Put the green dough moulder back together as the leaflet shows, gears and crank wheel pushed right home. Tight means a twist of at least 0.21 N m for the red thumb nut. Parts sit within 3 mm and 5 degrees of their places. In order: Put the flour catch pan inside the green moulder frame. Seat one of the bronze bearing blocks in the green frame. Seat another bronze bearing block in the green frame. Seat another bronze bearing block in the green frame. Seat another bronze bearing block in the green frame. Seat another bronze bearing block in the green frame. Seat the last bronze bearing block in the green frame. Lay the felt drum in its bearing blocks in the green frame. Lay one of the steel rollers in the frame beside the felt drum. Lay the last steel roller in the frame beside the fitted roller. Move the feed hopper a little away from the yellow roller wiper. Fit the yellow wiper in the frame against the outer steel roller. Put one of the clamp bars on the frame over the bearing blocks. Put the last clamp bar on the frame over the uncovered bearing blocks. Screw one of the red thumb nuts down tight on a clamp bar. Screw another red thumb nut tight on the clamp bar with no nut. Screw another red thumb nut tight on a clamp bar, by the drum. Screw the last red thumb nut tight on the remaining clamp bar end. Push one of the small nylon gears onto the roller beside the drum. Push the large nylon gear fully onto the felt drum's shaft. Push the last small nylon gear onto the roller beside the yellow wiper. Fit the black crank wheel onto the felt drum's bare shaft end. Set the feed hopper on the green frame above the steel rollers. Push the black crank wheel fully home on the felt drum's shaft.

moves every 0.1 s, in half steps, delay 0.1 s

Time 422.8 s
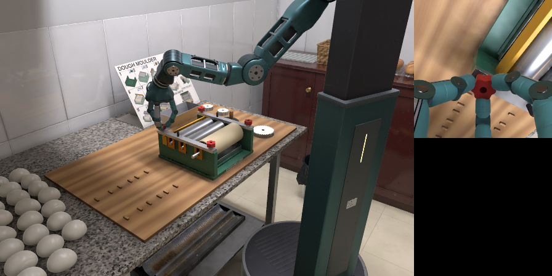C526 R458624527499600500573500431020t500482651i516510651m485509651e535575529

R502498498500550500500i470482478
R502498498500544500500
R502496498500526500500m530482477
hold
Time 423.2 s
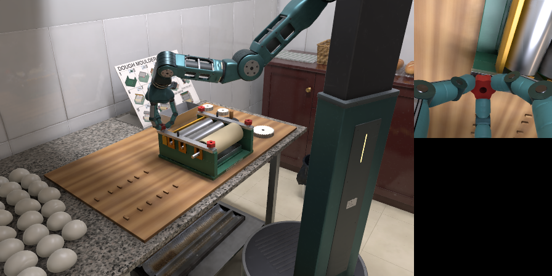C526 R458624527499600500551501414019t500482651i516509651m485508651e531571527

R502498500500504500500
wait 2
Rt500520489i477486485m523486484
Rt500507497i492495496m509495496
Rt500499500i501500500m499500500
Rt500499500
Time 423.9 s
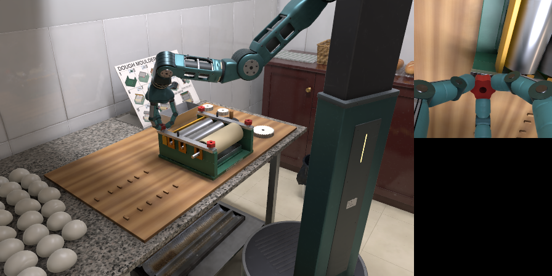C526 R458624527499600500550501413022t500480652i517510651m484509652e531571527

Rt500499500i501501500m499501500
R500498500t500499500i502501500m499501500
Rt500495500i505503500m494503500
Rt500487500i510506501m488507500
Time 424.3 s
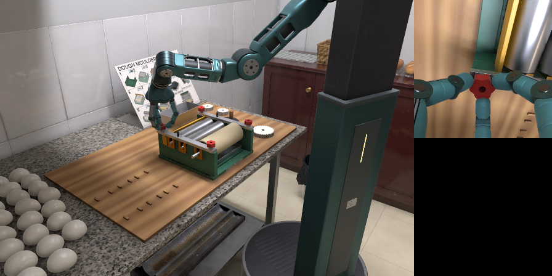C526 R458624527499600500549501413026t500478652i519511651m483510652e531571527

Rt500483500i514508501m485509501
R500500500t500486501i513508501m486508501
Rt500492500
Rt500497500
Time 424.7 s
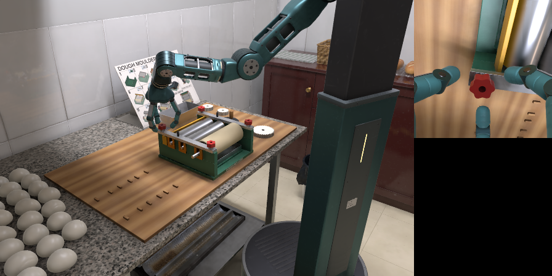C526 R458624527499600500549501413063t500459653i534520653m466520653e531571527

hold
hold
R500498502
R503486504
R506472511500502498500
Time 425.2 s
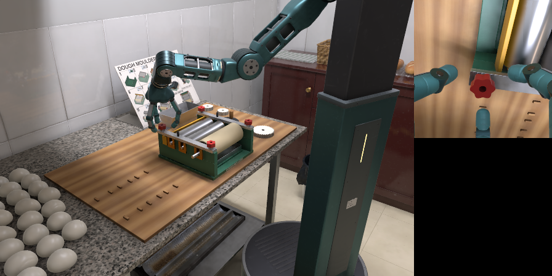C526 R458623527499600500549501413066t500458652i536521653m464521653e531571527

R514464530499506496500
R524464550501508496500
R536472571501508494500
R543482588502510491500
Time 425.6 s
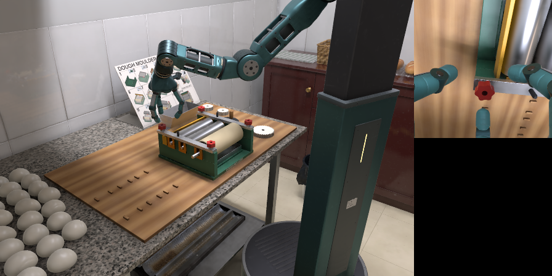C526 R462616535501600500546500411066t500458652i536521653m464521653e532572530

R547492595502512491500
R550500594505512493500
R553504596505510493500
R552504594505510493500
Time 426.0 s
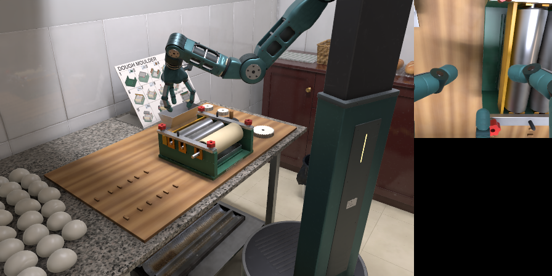C526 R474615557507600502537499407066t500458652i536521653m464521653e538579541

R554508594505510495500
R554512594505510495500
R554516592506510497500
R554520590506510499500
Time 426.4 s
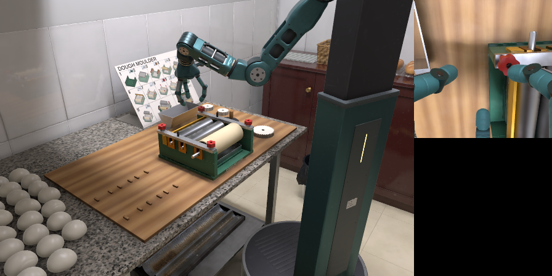C526 R484617575510599504531501405066t500458652i536521653m464521653e543583547

R556524589506510499500
R554526590506508501500
R552528590507508503500
R548532591507506503500
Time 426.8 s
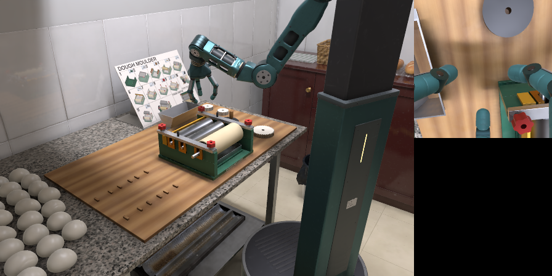C526 R497623597510599508524505403066t500458652i536521653m464521653e554588555

R540534592507504503500
R532536594505500503500
R518538596505498505500
R506540597503494506500
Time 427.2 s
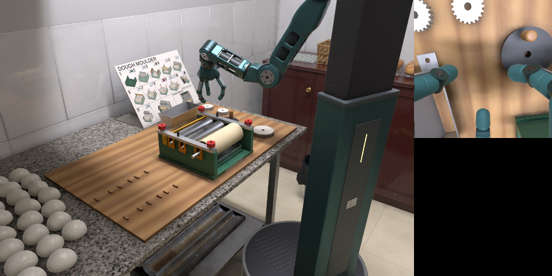C526 R504631617508599511523508403066t500458652i536521653m464521653e559589561

R496540598503490507500
R490542598504488509500
R485542594502488512500
R484538588502488512500
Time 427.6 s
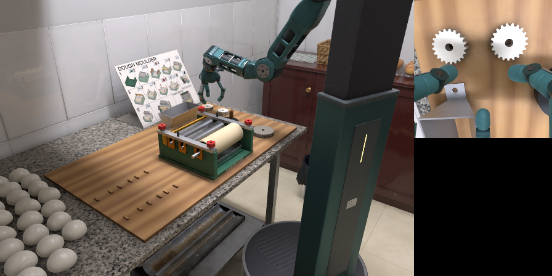C526 R502640638502599512530511405066t500458652i536521653m464521653e557584571

R487530572502490512500
R492522552504492509500
R495510527503494506500
R497502507
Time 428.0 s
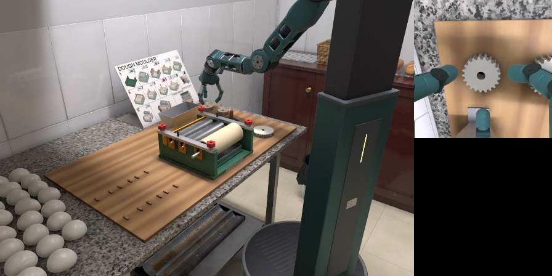C526 R500645649495599513534514407066t500458652i536521653m464521653e555580579

R498500500
hold
hold
hold
hold
